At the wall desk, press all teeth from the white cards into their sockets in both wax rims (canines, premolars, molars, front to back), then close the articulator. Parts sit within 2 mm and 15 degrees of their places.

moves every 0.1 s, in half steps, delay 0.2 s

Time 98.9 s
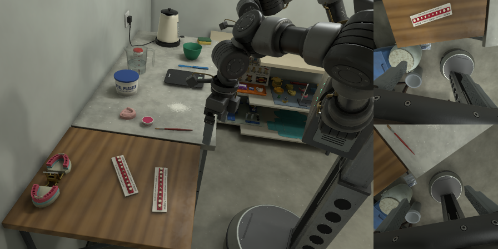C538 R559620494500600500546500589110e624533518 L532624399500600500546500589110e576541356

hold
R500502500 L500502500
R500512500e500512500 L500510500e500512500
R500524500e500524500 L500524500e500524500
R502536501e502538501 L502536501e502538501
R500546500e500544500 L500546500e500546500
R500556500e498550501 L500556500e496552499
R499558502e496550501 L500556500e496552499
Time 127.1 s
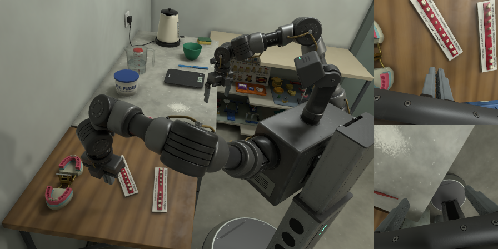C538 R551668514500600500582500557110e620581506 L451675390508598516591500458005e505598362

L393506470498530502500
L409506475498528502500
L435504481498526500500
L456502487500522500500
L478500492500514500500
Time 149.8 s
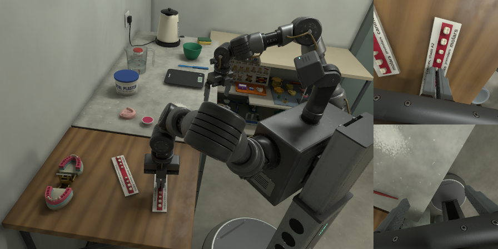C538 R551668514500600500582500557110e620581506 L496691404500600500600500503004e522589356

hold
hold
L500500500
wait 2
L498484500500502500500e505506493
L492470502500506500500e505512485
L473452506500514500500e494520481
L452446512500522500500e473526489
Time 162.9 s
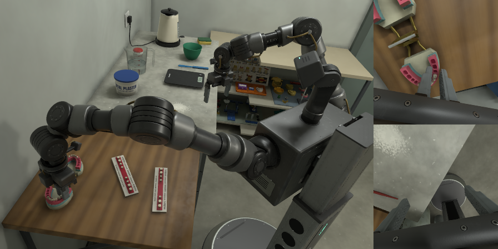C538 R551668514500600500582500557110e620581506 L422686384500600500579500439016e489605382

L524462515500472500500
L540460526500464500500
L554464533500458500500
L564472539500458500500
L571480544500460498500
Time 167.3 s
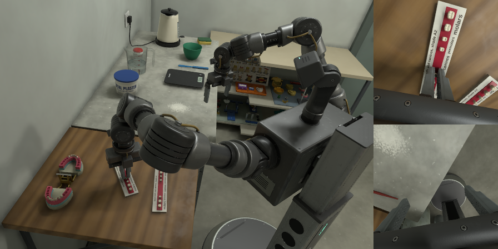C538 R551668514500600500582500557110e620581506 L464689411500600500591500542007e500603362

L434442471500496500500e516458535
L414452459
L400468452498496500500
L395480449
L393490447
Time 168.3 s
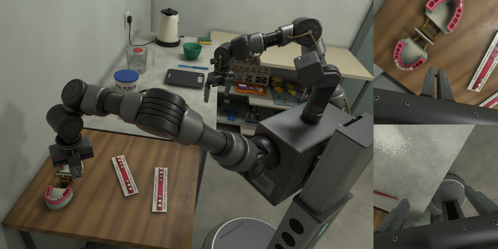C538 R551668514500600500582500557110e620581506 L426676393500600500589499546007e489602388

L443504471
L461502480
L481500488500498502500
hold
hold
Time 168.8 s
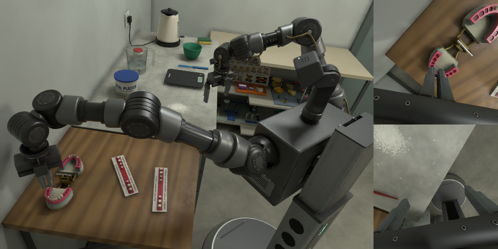C538 R551668514500600500582500557110e620581506 L410677385501600500588500548007e479615399

hold
hold
L500518502
L498536502
L500540500
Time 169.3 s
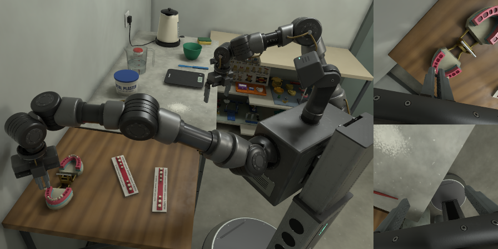C538 R551668514500600500582500557110e620581506 L410678385500600500588500548007e479615399

L500532498
L500520500500490500500
L500514500500480500500
L500512500500482500500
L500512500500490500500
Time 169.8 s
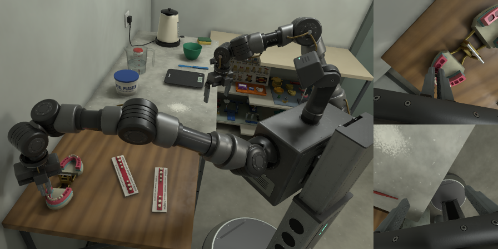C538 R551668514500600500582500557110e620581506 L409685385500600500583500555007e478618397

L500508500
hold
hold
L500508500500500500509
hold
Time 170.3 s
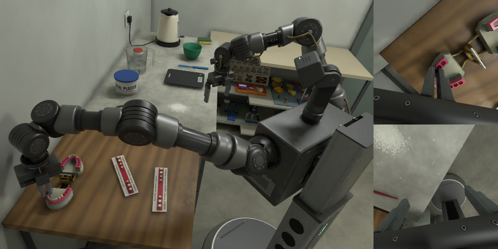C538 R551668514500600500582500557110e620581506 L409685385500600500582500557007e478619397

hold
hold
L500500500
L505488503500502500500
L510474508
L529460520500504500500
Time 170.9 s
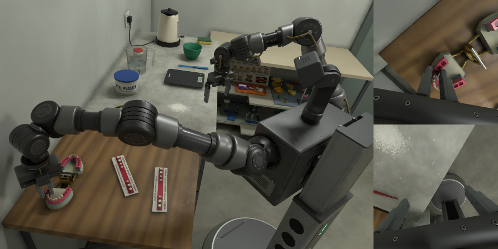C538 R551668514500600500582500557110e620581506 L410685385500600500582500557016e478618396

L550456534500506500500
L574460550500508500500
L589468561500508500500
L598480565500508498500e557442431
L598488567500508498500e555450441
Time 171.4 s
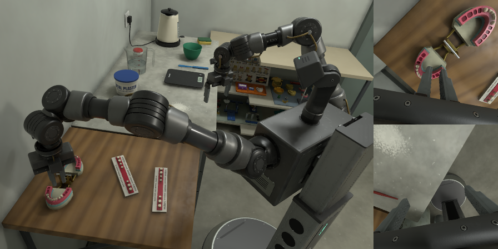C538 R551668514500600500582500557110e620581506 L422677394499600500585501553016e488604388

L601496568500508498500e551458452
L601502568502508500500e542472458
L601508568502506498500e529486463
L596514565502506498500
L584522558500506498500
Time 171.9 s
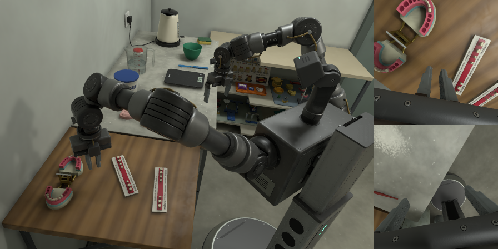C538 R551668514500600500582500557110e620581506 L446676410499600500588501547016e499596376

L570528548500508498500
L548528533502506498500
L529526520502504498500
L512516510
L505508503
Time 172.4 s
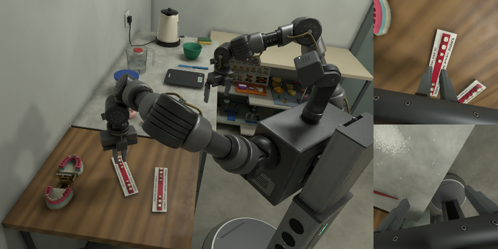C538 R551668514500600500582500557110e620581506 L460682420499600500590501543016e499597372

hold
hold
hold
L500518500500502500500
L500538500
L500544500
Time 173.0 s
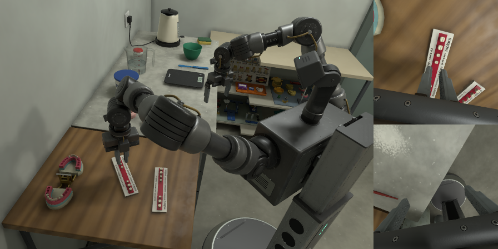C538 R551668514500600500582500557110e620581506 L461683420500600500590500543016e498598372

L500534500
L500520500
L502514502
hold
hold
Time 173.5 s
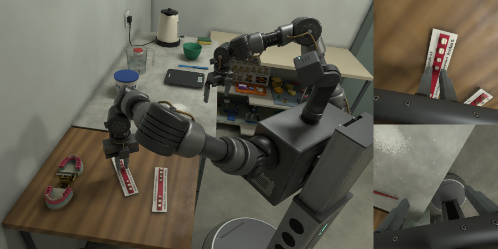C538 R551668514500600500582500557110e620581506 L461691420500600500591500542016e495602371

hold
L500498500500500500497
L500498500500500500496
hold
L500500500500500500497
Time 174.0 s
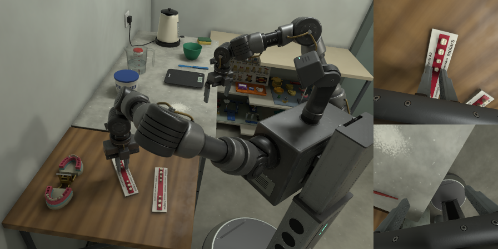C538 R551668514500600500582500557110e620581506 L461691421500600500591500542012e495603372

hold
L502500500500500500497
hold
hold
L500500500
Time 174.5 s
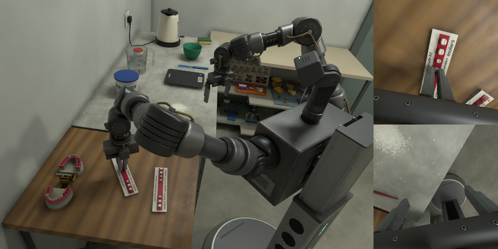C538 R551668514500600500582500557110e620581506 L461691421500600500591500542007e495603371

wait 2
L498486500
L494468501500498500500
L482446502500496500500
L465434501500496500500
L433436502500494500500
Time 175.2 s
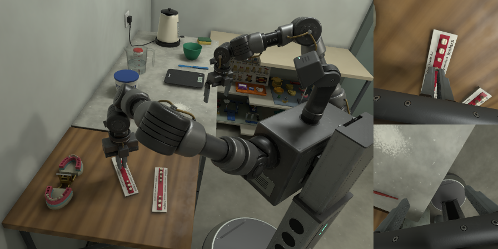C538 R551668514500600500582500557110e620581506 L459686421500600500590500543007e496600373

L405450504500494500500
L385472506500494500500
L381490507500496500500
L391502505498494502500
L411504505498494502500
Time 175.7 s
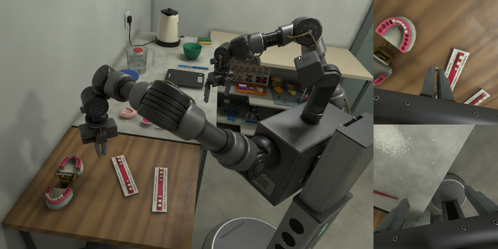C538 R551668514500600500582500557110e620581506 L438676422501600500588499547007e493596390

L435504502
L455502501500496502500
L476502501
hold
hold
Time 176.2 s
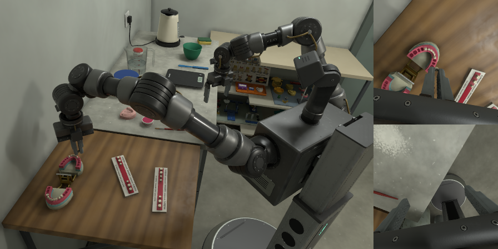C538 R551668514500600500582500557110e620581506 L422677422500600500586500550007e487602405

hold
L500518498
L500536498
L500542498
L500532500500502500500
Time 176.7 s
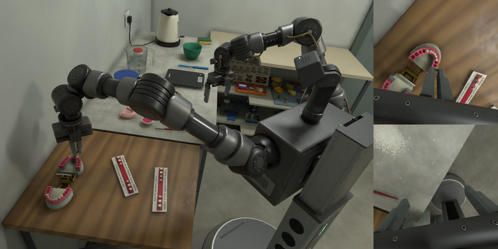C538 R551668514500600500582500557110e620581506 L422680422500600500586500550007e486603404

L500522500500512500500
L500514500500522500500
L500510500500518500500
L500510500
L500508500
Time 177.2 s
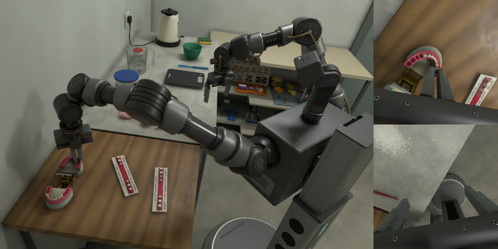C538 R551668514500600500582500557110e620581506 L422685422500600500591500541007e485605402

hold
hold
L502508500500500498509
hold
hold
hold
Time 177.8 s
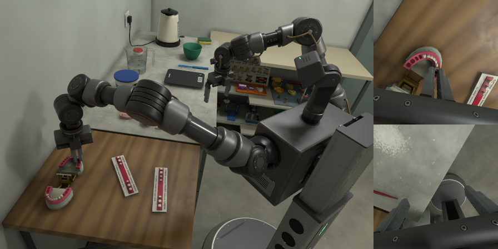C538 R551668514500600500582500557110e620581506 L422686422500600500591500541015e484606402

L500500500
L504488499500502500500
L514474497500504500500
L537462492500508500500
L563458488500512500500
L588462483502514500500
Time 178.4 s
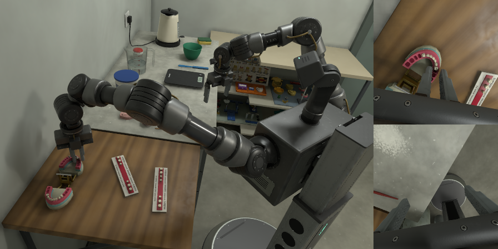C538 R551668514500600500582500557110e620581506 L424684422500600499592500539016e487603400

L606470479500514500500e556456408
L616480477500514500500e559464403
L618486477500514500500
L618492477500514498500
L620498476500514498500
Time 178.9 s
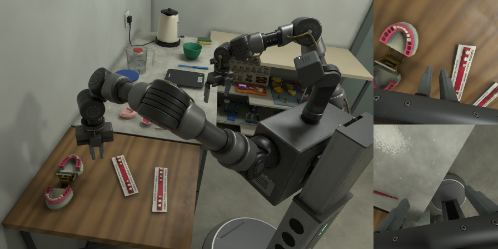C538 R551668514500600500582500557110e620581506 L446676418499600500596501528016e499593379

L620502476500514498500
L620506476500514498500
L620510476500516498500
L616514477500516498500
L602518480500514498500e540508450
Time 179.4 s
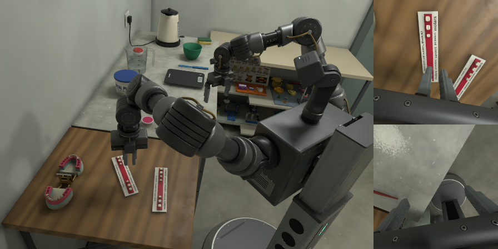C538 R551668514500600500582500557110e620581506 L477677411499600500599501515016e511594359

L584522484500514498500
L559524489500512498500
L536524494500510498500
L514516499500506498500
hold
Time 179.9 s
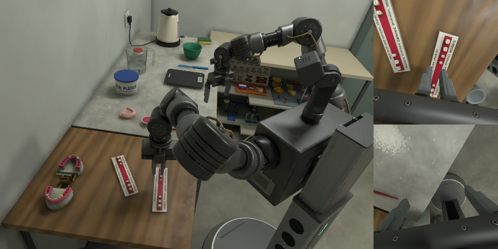C538 R551668514500600500582500557110e620581506 L495681408499600500600501505016e517597350

hold
hold
L502518500
L500538500
L500546500e489494517
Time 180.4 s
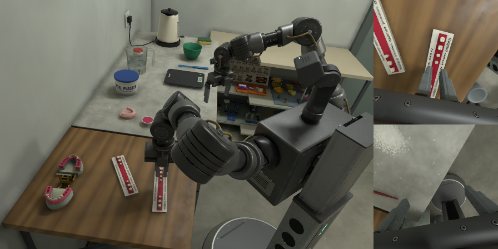C538 R551668514500600500582500557110e620581506 L496683408500600500600500503016e516598350

L500536500e513460532
L502520500e527446539
L502510502e521458532
Le512476520
hold
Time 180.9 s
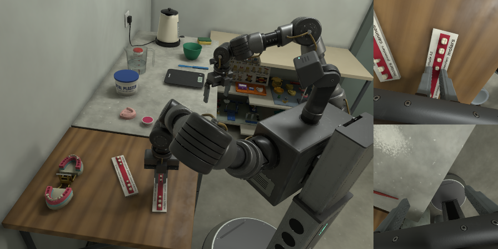C538 R551668514500600500582500557110e620581506 L496691408500600500600500503016e517592356

hold
L500500500500500500497
L502500502500500500496
hold
L500500500500500500497
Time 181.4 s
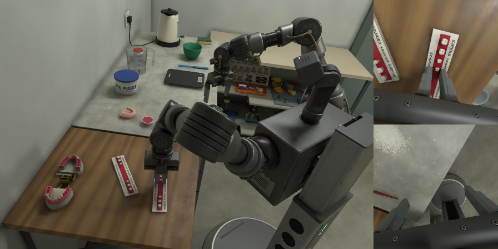C538 R551668514500600500582500557110e620581506 L496691408500600500600500503016e518590358

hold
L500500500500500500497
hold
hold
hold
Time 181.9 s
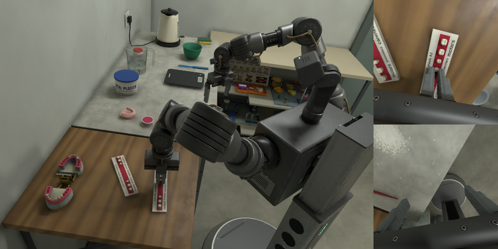C538 R551668514500600500582500557110e620581506 L496692408500600500600500503007e518590358

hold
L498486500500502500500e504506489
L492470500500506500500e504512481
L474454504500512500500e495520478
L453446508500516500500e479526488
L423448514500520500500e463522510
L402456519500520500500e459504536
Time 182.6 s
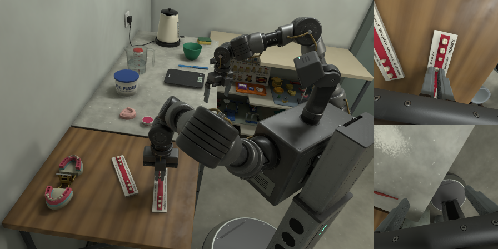C538 R551668514500600500582500557110e620581506 L491684409500600500600500496008e517594354

L388470520500520500500
L384478521498520500500
L384486521498520502500
L380490522498520502500
L379496520500520502500
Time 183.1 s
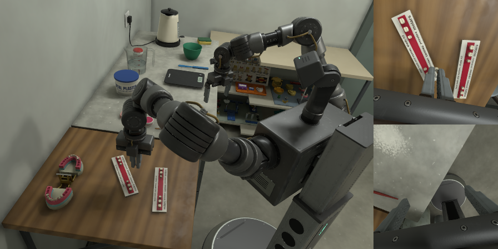C538 R551668514500600500582500557110e620581506 L469677413501600500598499481007e507593367

L378500520500520502500
L380502522500520502500
L380502522500520502500
L380504522500522502500
L381504519498522502500
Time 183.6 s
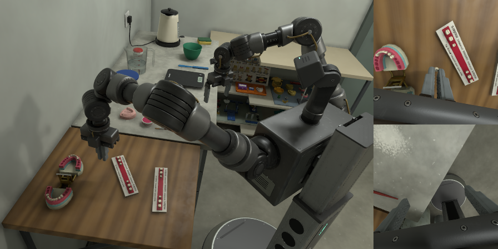C538 R551668514500600500582500557110e620581506 L440676418501600500594499465007e495595390

L393504517498522502500
L411504515498520502500
L437504510500518502500
L455500508500516502500
L476500503
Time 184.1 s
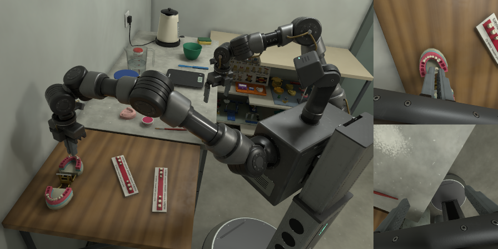C538 R551668514500600500582500557110e620581506 L414677422501600500586499449007e484607414

hold
hold
hold
L500516500
L500534502
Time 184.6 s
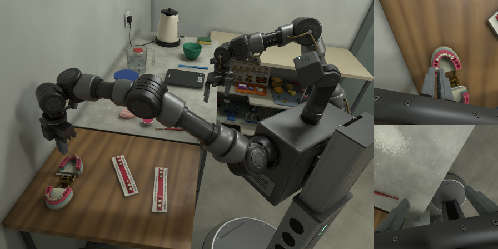C538 R551668514500600500582500557110e620581506 L411677423500600500584500445007e482610416

L500540500
L500532500500498502500
L500522500500488502500
L502514502500480500500
L502510500500482500500
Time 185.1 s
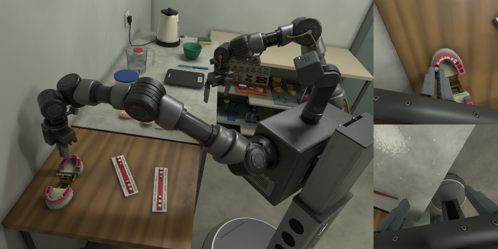C538 R551668514500600500582500557110e620581506 L411684423500600500585500448007e481612413

L500510500
L500508500
hold
hold
L500506500500500498509
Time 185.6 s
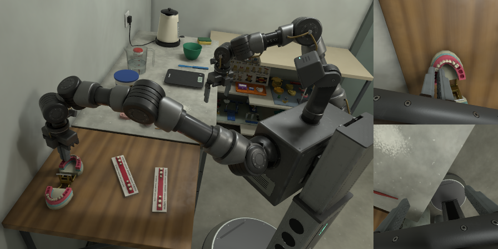C538 R551668514500600500582500557110e620581506 L411685423499600500589501455007e481612413

hold
hold
hold
L502496500
L507486496500498500500
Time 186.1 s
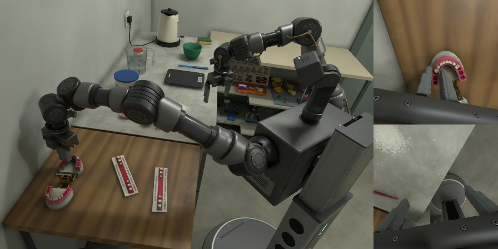C538 R551668514500600500582500557110e620581506 L411686423500600500589500455016e480613413

L517474494500496500500
L538464488500492500500
L563462480500486500500
L590464470500484500500
L607470463500484500500
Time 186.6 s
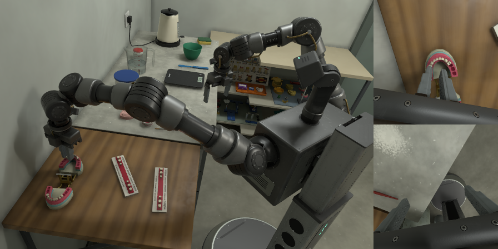C538 R551668514500600500582500557110e620581506 L419680420500600500592500461016e485605407

L616480459500484500500
L618486460500484498500e560466381
L618492460500482498500
L618494460500482498500
L620498460500482498500
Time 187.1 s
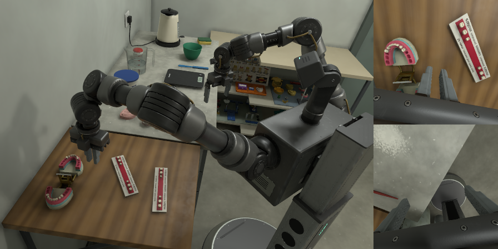C538 R551668514500600500582500557110e620581506 L444676412499600500596501472016e498595378

L620500458500484498500
L618504458500484498500e566498418
L616508461500482498500
L619510462500482498500
L617514463500482498500
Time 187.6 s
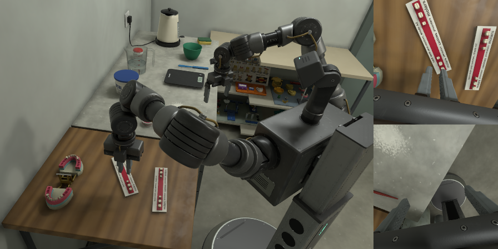C538 R551668514500600500582500557110e620581506 L474677401499600501599501487016e514595355

L603518464499484496500
L585522469499484496500
L559524481499484496500
L537522490500486498500
L518514496
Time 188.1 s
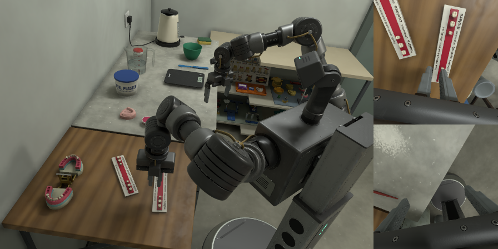C538 R551668514500600500582500557110e620581506 L494681394499600500600501499016e526600341

L506506499
L502502500
hold
hold
L500518500
L500536500
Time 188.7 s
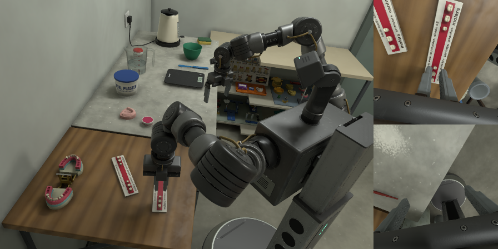C538 R551668514500600500582500557110e620581506 L496683394500600500600500503016e527601340

L500542500
L500534500e486510501
L502522500e500492508
L502514500e507480513
Le508482509
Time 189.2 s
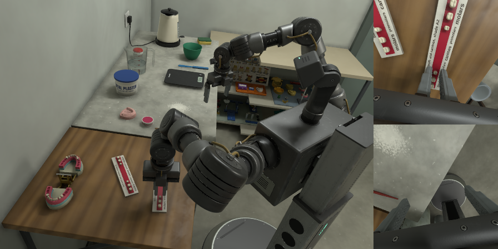C538 R551668514500600500582500557110e620581506 L496690394500600500600500502016e523604340

hold
hold
L500500500500500500497
hold
hold
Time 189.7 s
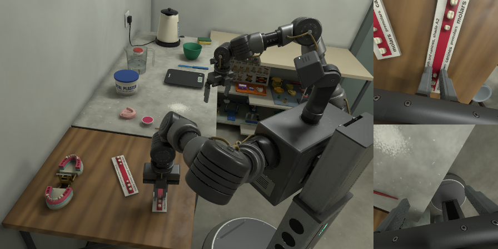C538 R551668514500600500582500557110e620581506 L496692394500600500600500502016e524601341

L500498500500500500497
hold
L500500500500500500497
hold
hold
